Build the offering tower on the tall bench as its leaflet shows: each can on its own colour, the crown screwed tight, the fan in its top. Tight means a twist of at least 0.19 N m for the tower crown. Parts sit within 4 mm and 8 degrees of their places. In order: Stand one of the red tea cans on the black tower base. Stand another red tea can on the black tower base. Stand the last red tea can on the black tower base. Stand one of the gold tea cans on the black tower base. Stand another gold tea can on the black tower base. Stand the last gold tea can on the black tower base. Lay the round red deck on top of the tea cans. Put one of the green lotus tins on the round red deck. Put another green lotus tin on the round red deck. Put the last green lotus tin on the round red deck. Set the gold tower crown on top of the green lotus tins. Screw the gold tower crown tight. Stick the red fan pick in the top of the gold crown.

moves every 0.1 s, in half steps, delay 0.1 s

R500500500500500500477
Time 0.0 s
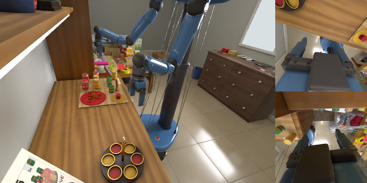C532 R410613601500600500454500589094e487570589 L506613408500600500454500589094e561578461

R507500507 L504500508499500502500
R518498517 L509498518497500505500
R536500533500498500500 L522498539494500506500
R554502552 L537498563494500506500
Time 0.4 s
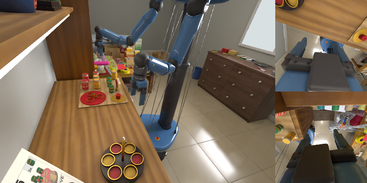C532 R412613603500600500454500589074e489570589 L508613411498600498454501589094e563579463

R558506557 L554500579496500507500
R552512551 L564500585497500505500
R537514534500498500500 L566502585498500503500
R519516518 L569504581498500503500
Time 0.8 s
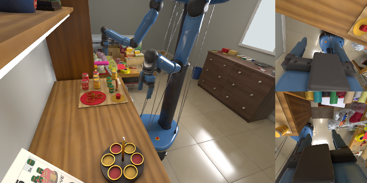C532 R424615614500600500453500589071e498575592 L520613428494600494454502589094e577584477

R506512506 L570504580
L572504579
L574506580
L573506582503500499500
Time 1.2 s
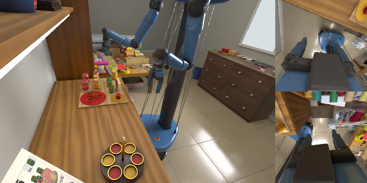C532 R425617616500600500453500588071e500576593 L535613446492599493454502589094e597584494

L576508581
L577510580504500498500
L576512574505500496500
L574516566506500494500
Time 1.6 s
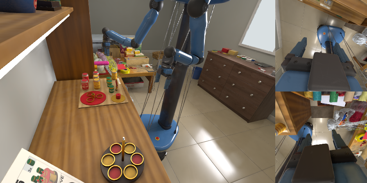C532 R425617616500600500453500588071e500576593 L552615464493600495454501589094e619576507

L566518553506500494500
L553520540504500493500
L536520526504500493500
L520518513503500495500
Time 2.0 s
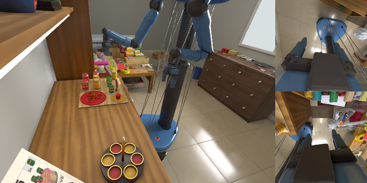C532 R425617616500600500453500588071e500576593 L565619474498600499454500589094e636565512

L508512506502500497500
hold
L500500500
hold
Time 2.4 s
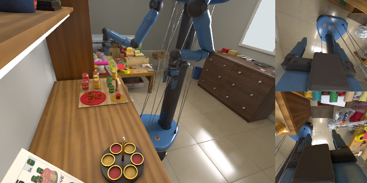C532 R425617616500600500453500588071e500576593 L567622475500600500454500589094e638563512

hold
B501502500
B504508500
B508517500
B513526500
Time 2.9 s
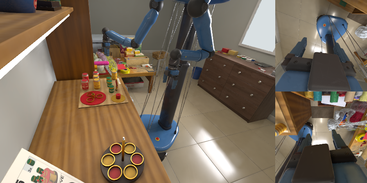C532 R425617614500600500453500588071e500576591 L567621474500600500454500589094e638563511

B516533500
B520540499
B523547499
B525552500
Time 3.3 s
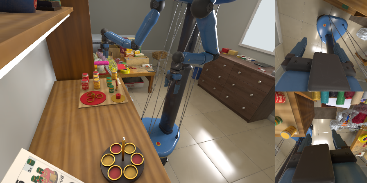C532 R426617596500600500453500588071e500576576 L567621456500600500454500589094e638563495

B526555500
B528558499
B530560499
B530561500
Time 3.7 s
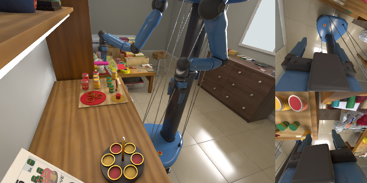C532 R427617569500600500453500588071e501576549 L568621428500600500455500589094e639563468

B530560500
B529559499
B527556499
B525552500
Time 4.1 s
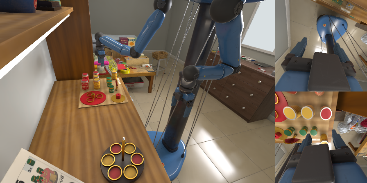C532 R427617539500600500453500588071e501576519 L568622398500600500455500589094e639563438

B523547500
B520541499
B517534499
B513527500
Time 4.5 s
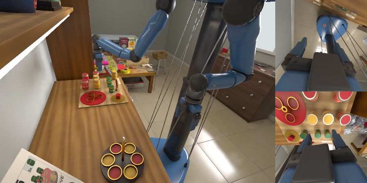C532 R428617517500600500453500588071e502576496 L568622376500600500455500589094e640563415

B509518500
B505510500
hold
hold
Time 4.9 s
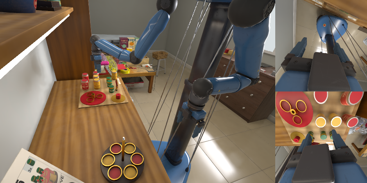C532 R428617509500600500453500588071e502576486 L568622368500600500455500589094e640563405

hold
hold
hold
hold
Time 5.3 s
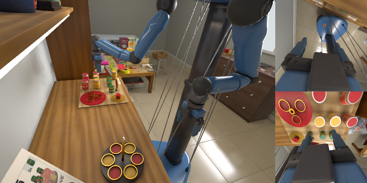C532 R428617510500600500453500588071e502576486 L568621369500600500455500589094e640563405

hold
hold
hold
hold
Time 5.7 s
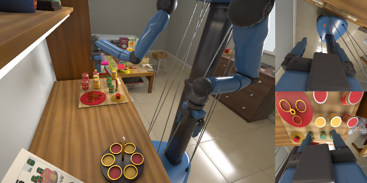C532 R428617509500600500453500588071e502576486 L568622368500600500455500589094e640563405

R500508500e500510500 L500508500e500510500
R501524498e500524500 L501524498e500524500
R501536498e500536500 L501538498e500536500
R500540500e500540500 L500540500e500540500
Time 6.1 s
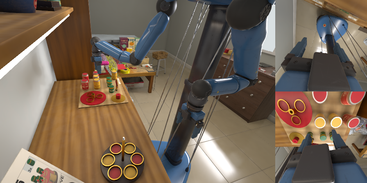C532 R428621510500600500453500588071e502578486 L569625369500600500455500589094e640566405

R500532500e500536500 L500532500e500536500
R500518500e500520500 L500516500e500522500
hold
L500500500
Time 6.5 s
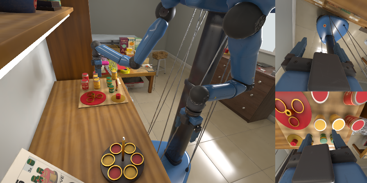C532 R428626510500600500453500588071e502586486 L568631369500600500455500589094e640573405

R500498500
hold
hold
R492502497
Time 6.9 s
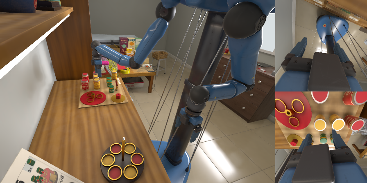C532 R428626510500600500453500588071e502585486 L569631369500600500455500589094e640573405

R478502493
R455500485500498500500
R430502476
R417506470500498500500
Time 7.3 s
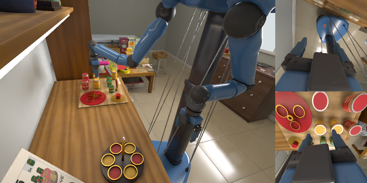C532 R420626507500600500453500588071e498583486 L569631369500600500455500589094e640573405

R414510470
R427518474
R445524481500498500500
R469524489
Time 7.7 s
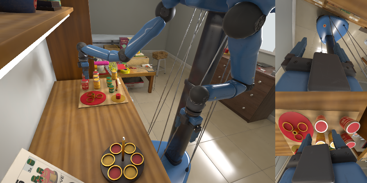C532 R403630501501600500452500588071e483574486 L568631369500600500455500589094e640573405

R488520497
R500514500501500503500
hold
R500500500
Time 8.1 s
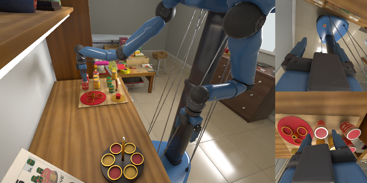C532 R401634500500600500451500587071e479571486 L568631369500600500455500589094e640573405

hold
hold
R500510500
R502522501
R502534501
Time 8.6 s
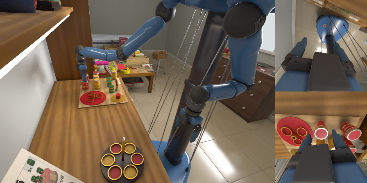C532 R401635500500600500451500587071e479571486 L568631369500600500455500589094e640573405

R500542500
R500536500
R500524500
R500510500
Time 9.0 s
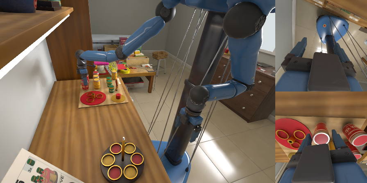C532 R401643501500600500451500587071e478570486 L568631369500600500455500589094e640573405

R500502500
R500500500500500500466
hold
hold
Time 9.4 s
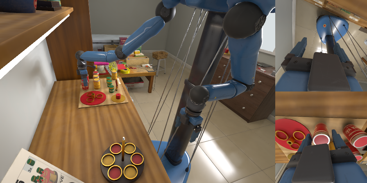C532 R401644501500600500451500587071e478569486 L569631369500600500455500589094e640573405

R500500500
hold
hold
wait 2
R501486498
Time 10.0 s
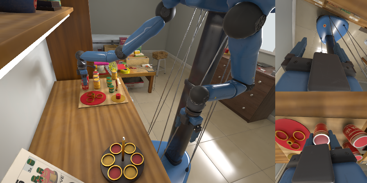C532 R401644501500600500451500587049e477569486 L569631369500600500455500589094e640573405

R503472495
R515460477
R532456454
R549462432
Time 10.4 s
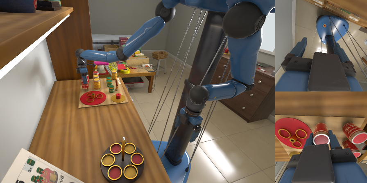C532 R402639498500600500451500587049e481572485 L568631369500600500455500589094e640573405

R559470417
R565482411
R565488408
R565492408498500499500
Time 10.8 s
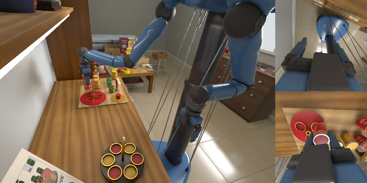C532 R414633482500600501451499587049e494582477 L569631369500600500455500589094e640573405

R566494409
R567496408
R567498408
R566500409
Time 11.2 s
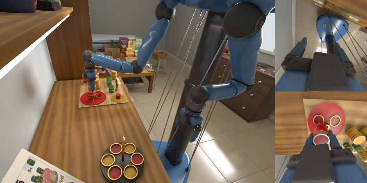C532 R428631462500600500451500587049e507588471 L568631369500600500455500589094e640573405

R566500409
R567500408
R566500409
R566500409
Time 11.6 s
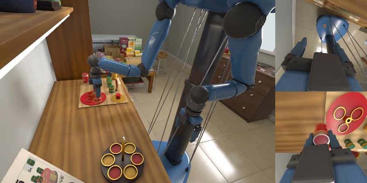C532 R443631442500600500451499587049e517591467 L568631369500600500455500589094e640573405

R567498408
R567498408
R566500409
R566500409
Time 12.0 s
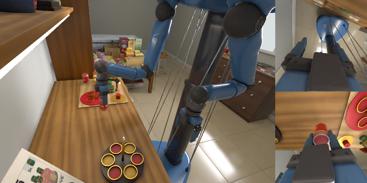C532 R458631422500600500451499587049e523592464 L568631369500600500455500589094e640573405

R567500408
R566498407
R566498407
R567500408
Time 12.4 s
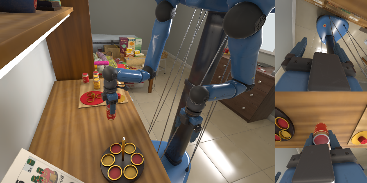C532 R472631402500600500451499587049e525592459 L568631369500600500455500589094e640573405

R566498407
R566498407
R565498408
R564498406
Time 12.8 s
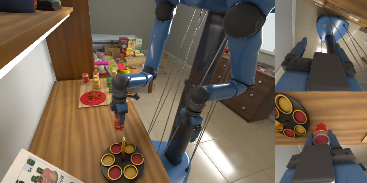C532 R487631382500600500451499587049e525590450 L568631369500600500455500589094e640573405

R564498406
R563498407
R560498408
R555498416
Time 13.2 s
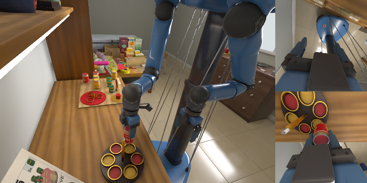C532 R500632362500600500451499587049e526585437 L568631369500600500455500589094e640573405

R545502431
R528516456
R511530479
R503532495
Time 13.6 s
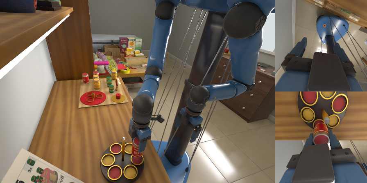C532 R510633348500600500451500587049e528579425 L569631368500600500455500589094e640573405

R500522500
R500512500
hold
hold
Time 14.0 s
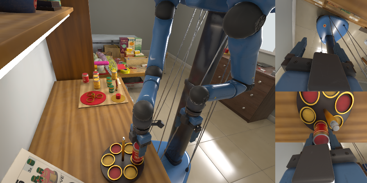C532 R510639347500600500451500587049e528579425 L568631369500600500455500589094e640573405

hold
hold
R498502499
R498506496
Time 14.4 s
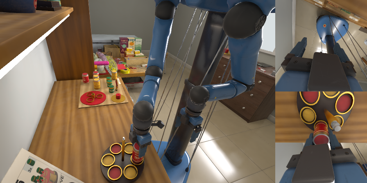C532 R511639347500600500451500587049e528579425 L569631369500600500455500589094e640573405

R499508497
R500510500
R500510500
R500510500500500500515
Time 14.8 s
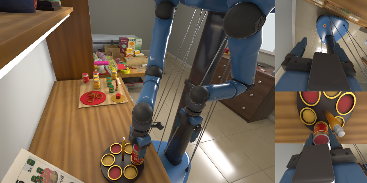C532 R510641346500600500451500587049e528578424 L568631369500600500455500589094e640573405

R500506500500500500513
hold
hold
hold
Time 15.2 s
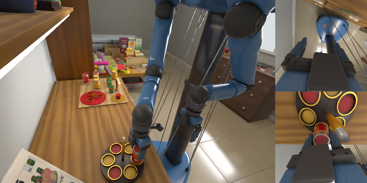C532 R510642346500600500451500587061e528578424 L569631369500600500455500589094e640573405

hold
hold
hold
R502486501
R502470501
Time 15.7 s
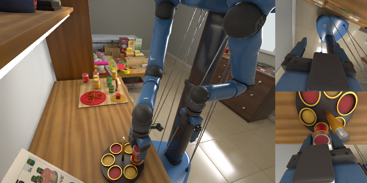C532 R510642346500600500451500587062e528578424 L568631369500600500455500589094e640573405

R499452502
R496444507500504500509
R481460528499508502500
R465484554501510503500
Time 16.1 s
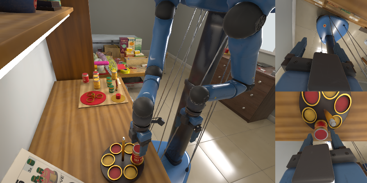C532 R510633347500600500452500588062e528579425 L569631369500600500455500589094e640573405

R451498575501510503500
R443500587499512502500
R442502593499512502500
R442502593501512503500
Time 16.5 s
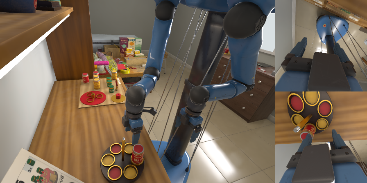C532 R500631362498600499460500592071e526585437 L568631369500600500455500589094e640573405

R442500593501512503500
R441500590501510503500
R440500592501512503500
R440500592501512503500
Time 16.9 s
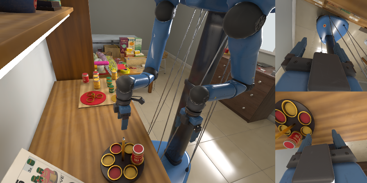C532 R487631382497600498468501595071e526590452 L568631369500600500455500589094e640573405

R440500592501512503500
R440502592501512503500
R441502590501512503500
R441500590501510503500
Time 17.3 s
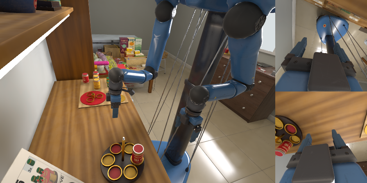C532 R474631403495600498476501597071e528593462 L568631369500600500455500589094e640573405

R438500591501510503500
R438500591502512504500 L500500500
R438500591502512504500
R440500592501512503500
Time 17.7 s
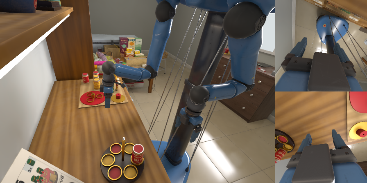C532 R461631423493600498485500599071e529593467 L569631369500600500455500589094e640573405

R440500592501512503500
R438500591502512504500
R438500591502512504500
R438500591501510503500
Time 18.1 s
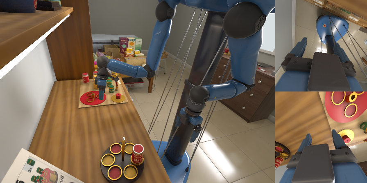C532 R448631443492600499494500600071e526593470 L568631369500600500455500589094e640573405

R437500593501510503500
R437500593502512504500
R440500592502512504500
R438498591501512503500
